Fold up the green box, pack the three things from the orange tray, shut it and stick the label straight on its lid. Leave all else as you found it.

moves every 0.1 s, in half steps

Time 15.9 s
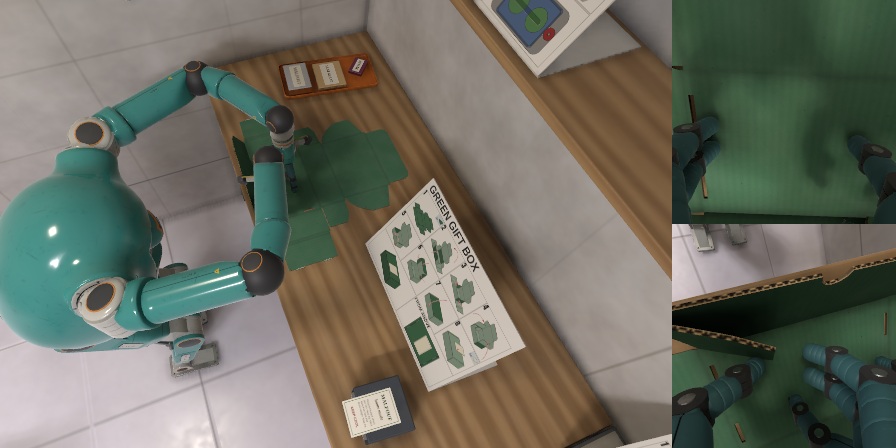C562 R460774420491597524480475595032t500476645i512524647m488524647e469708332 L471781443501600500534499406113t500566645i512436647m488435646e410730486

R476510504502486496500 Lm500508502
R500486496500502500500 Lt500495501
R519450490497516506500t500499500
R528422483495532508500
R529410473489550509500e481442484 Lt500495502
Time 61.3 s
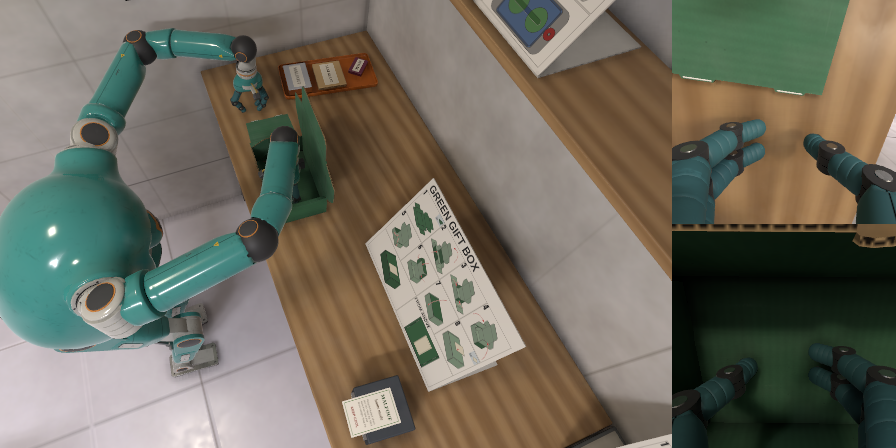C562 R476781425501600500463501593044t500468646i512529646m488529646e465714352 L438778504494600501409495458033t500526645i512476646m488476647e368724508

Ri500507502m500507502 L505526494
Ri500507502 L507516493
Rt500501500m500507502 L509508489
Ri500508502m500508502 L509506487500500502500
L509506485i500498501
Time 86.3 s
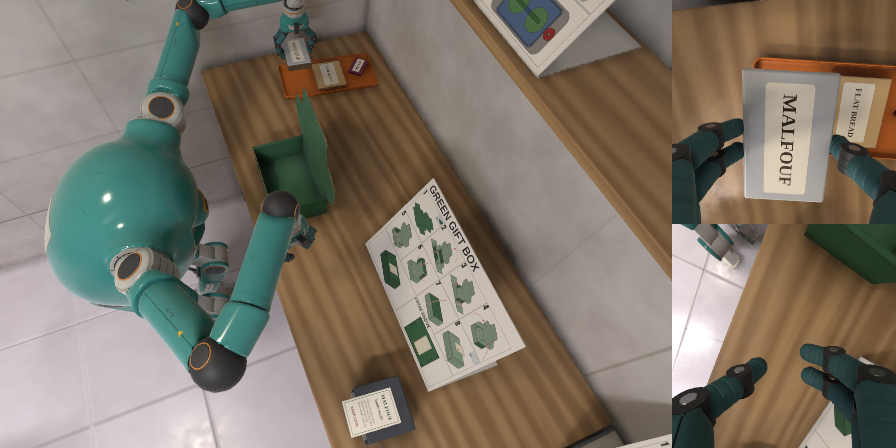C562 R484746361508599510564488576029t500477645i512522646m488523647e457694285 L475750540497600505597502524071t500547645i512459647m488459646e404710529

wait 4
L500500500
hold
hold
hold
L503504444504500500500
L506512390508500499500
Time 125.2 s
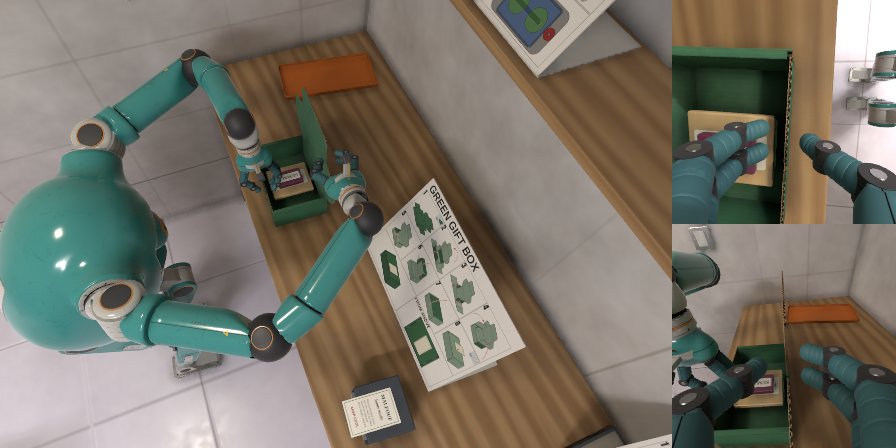C562 R503717407470537588595503531029t500477645i512522646m488523647e474720303 L458761416514599490406510468026t500522645i512479647m488479647e412719484

R485500551e509514537 L500540500
R486502543e505506529 L500536500
R492498523e502500516 L500522500
Re501498506
R500500500
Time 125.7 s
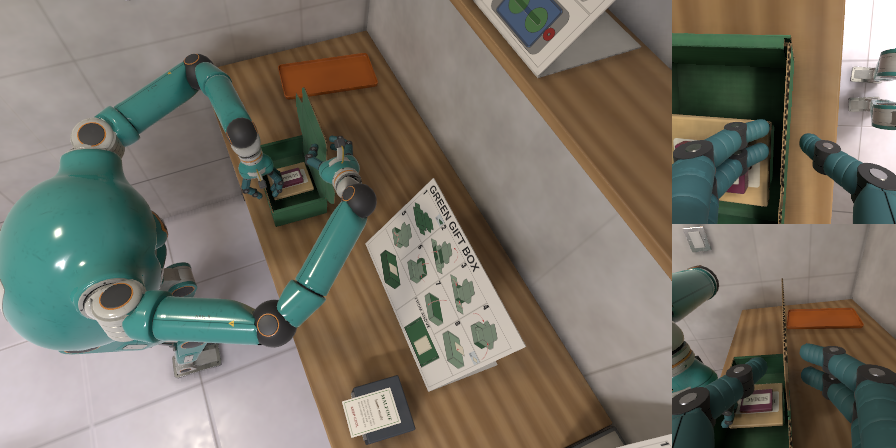C562 R501716416470537588595503531029t500477645i512522646m488523647e476721309 L458768416514599490406510468026t500522645i512479647m488479647e412723484

Rt500504500i500496500m500495500 Lt500496500i500505500m500505500
Rt500505500i500495500 Li500506500
Rm500495500 Lt500496500m500506500
Rt500505500i500495500m500494500 Lt500496501i500506500m500506500
Rt500505500i500495500m500495500 Lt500496501i500506500m500506500
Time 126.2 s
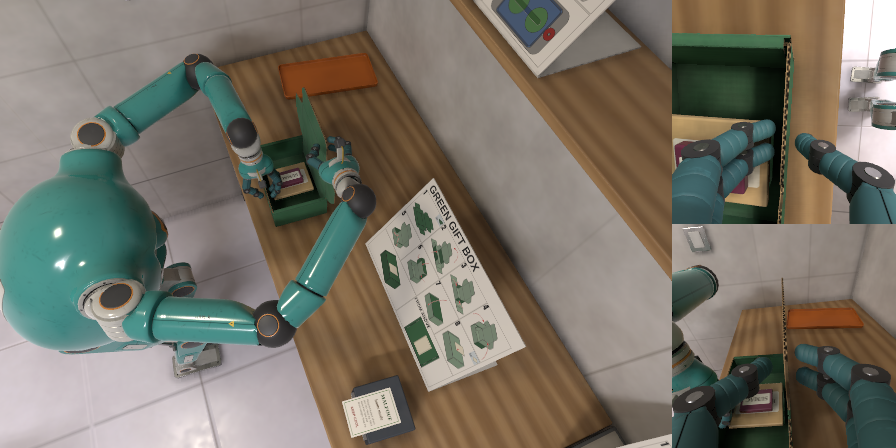C562 R500717416470537588595503531018t500482645i512517646m488517647e476721309 L458768416514599490406510468016t500518645i512485647m488485647e412723484

Rt500505500i500495500m500494500 Lt500495500i500506500m500506500
Rt500505500i500495500m500494500 Lt500494500i500506500m500506500
Rt500505500i500495500m500494500 Lt500494500i500506500m500506500
Rt500505500i500495500m500494500 Lt500494500i500506500m500506500
Rt500505500i500495500m500494500 Lt500494500
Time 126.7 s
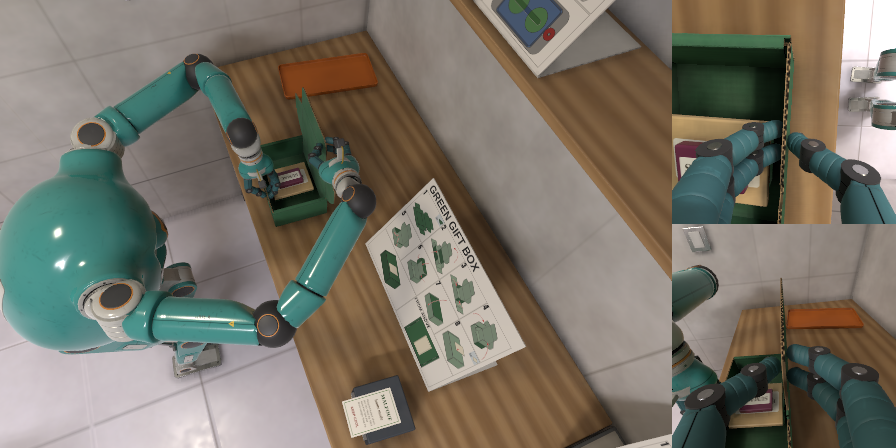C562 R500717416470537588595503531003t500489645i512510647m488509647e476721309 L458768416514599490406510468001t500511646i512493647m488493647e412723484

Rt500505500i500495500 Lt500491495i500507496m500507496
Rt500504498i500497499m500495498 Lt500482490i500514492m500514492
Rt500513493i500491495m500488494 Lt500475484i500520488m500519489
Rt500521487i500484491m500482490 Lt500476486i500519490
Rt500524486i500483491m500480489 Lt500476486i500519490m500519490
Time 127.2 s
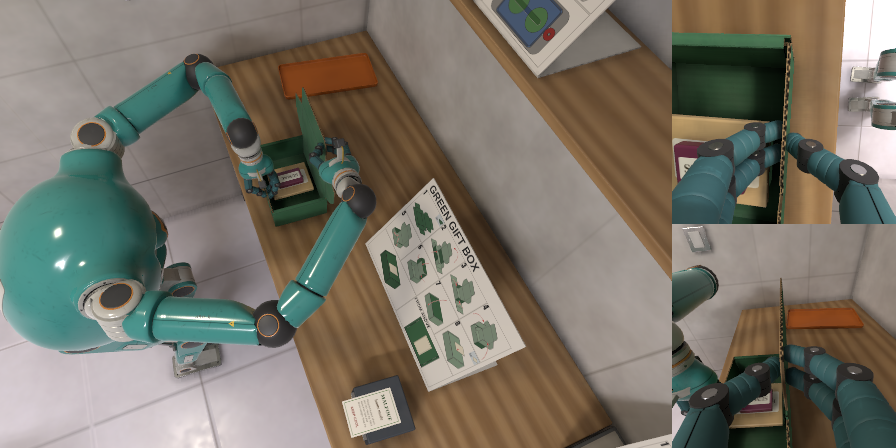C562 R500717416470537588595503531000t500492645i512506646m488506647e476721309 L458768416514599490406510468000t500508645i512494646m488494646e412723484

Ri500483491
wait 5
L500496500
hold
hold
hold
R494500497505494486500
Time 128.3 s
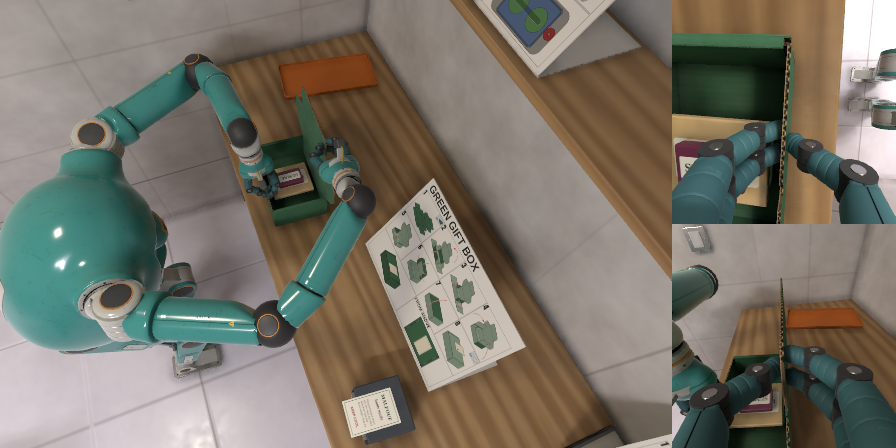C562 R500717416470537588595501531000t500492645i512506646m488506647e476721309 L458768416514599490406510468000t500508645i512494646m488495646e412723484

R488500495509488471500
R484502495512484461500
R482504494514480453500
R481508492517478447500e500514484
R481512492520476442500e498516480
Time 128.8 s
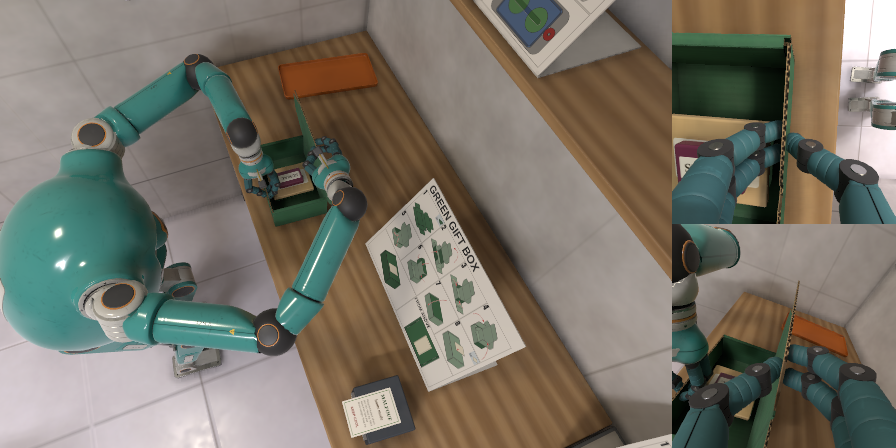C562 R496717415471537588580458544000t500492645i512509646m488504646e476724306 L458768416514599490406510468000t500508645i512494646m488494646e412723484

R481518492520474438500i500479490m500484492
R482524494518472435500 L500498500
R486530495518472433500i500476489m500486493
R490534495518472435500
R492536497518472435500e499528494
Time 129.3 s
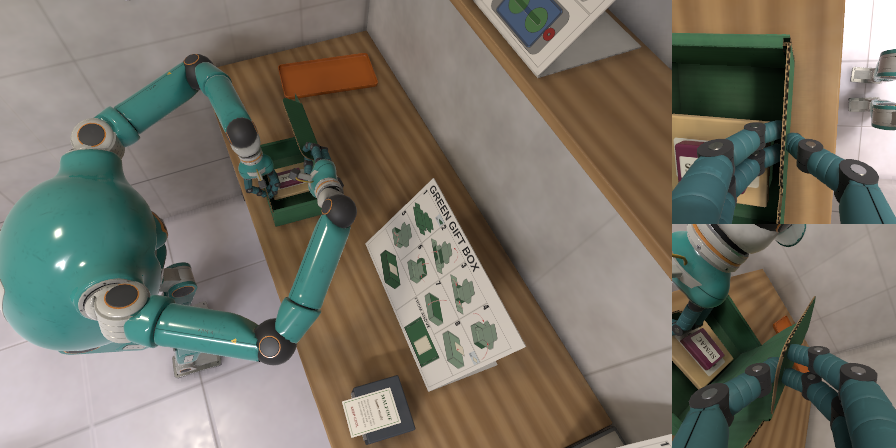C562 R491722413471537588528415544000t500492645i512510647m488504646e475732303 L458768416514598490406510468000t500508645i512494646m488494646e412723484

R494536497518472435500
R498534500518472437500
R502534500518472437500
R504532500518472439500
R506530503515474443500e499524508
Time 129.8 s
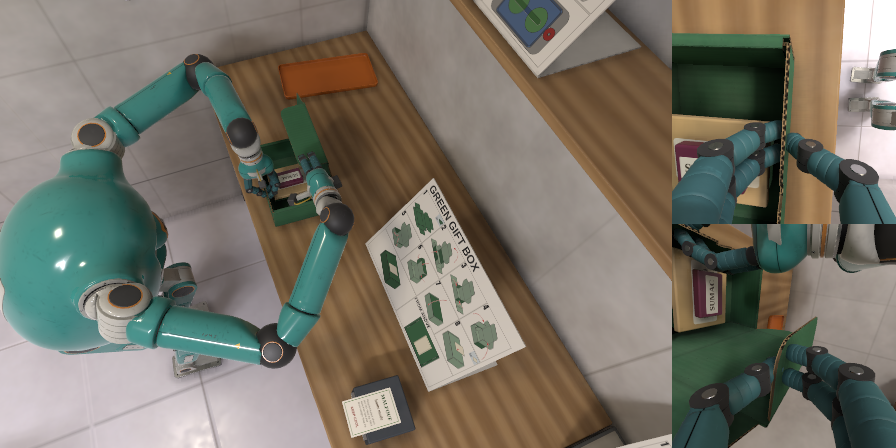C562 R490729413471536589465410526000t500491646i512509647m488505645e475740302 L458768416514599490406510468000t500508645i512494646m488495646e412723484

R508526503513478451500e499516508
R508520503512480459500
R506516503509484467500
R504512502504490480500t500519490i500483492m500489496
R500500500495502506500t500507497i500494498m500496499
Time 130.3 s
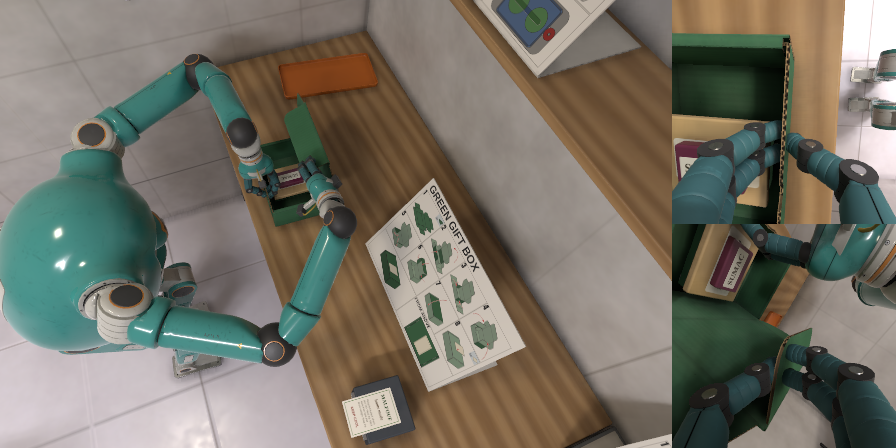C562 R492733413471536589439422511000t500491646i512509647m488504645e475745304 L458768416514599490406510468000t500508645i512494646m488495646e412723484

R496490500487512533500t500499500i500501500m500501500
R492482499481520550500t500498500i500502500m500502500
R492478499478524560500t500501500i500500499m500500499e503466492 Lt500482491i500515493m500514493
R494476499478526566500t500500499i500501500m500501500e503462492 Lt500494497i500505498m500505498
R498474500478528566500t500497499i500504500m500503500 L500498500t500501500i500499500m500499500
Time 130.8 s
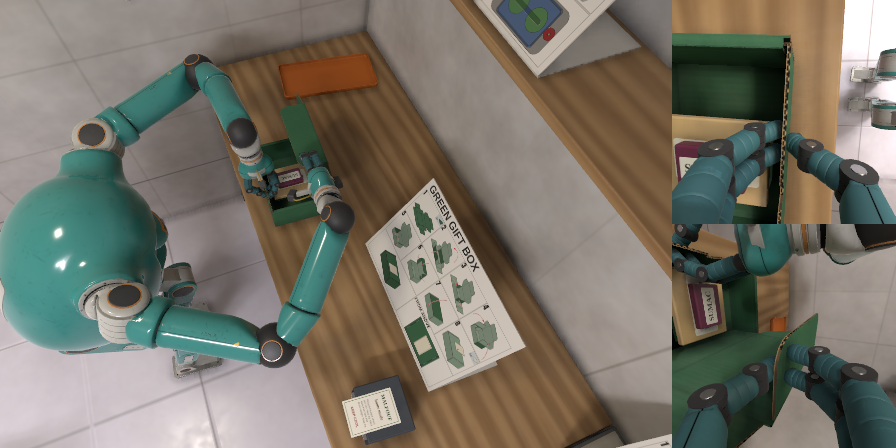C562 R490727413471537588490407536003t500489646i512511647m488507646e475738302 L458768416514599490406510468000t500509645i512494647m488494647e412723484

R504476496478526562500t500486499i500514500m500515501 L500490500t500502500i500498500m500498500
R509476491481522556500i500516499m500518500 L500476500t500499500i500500499m500500499
R512482477486518547500t500491500i500509499m500514500 L500450500t500500499i500499499m500499499
R517484463488516537500i500502500m500506500 L497432508t500505499i500493500m500493500
R520488454489514531500m500500501 L484438547498500500500t500515499i500485500m500485500
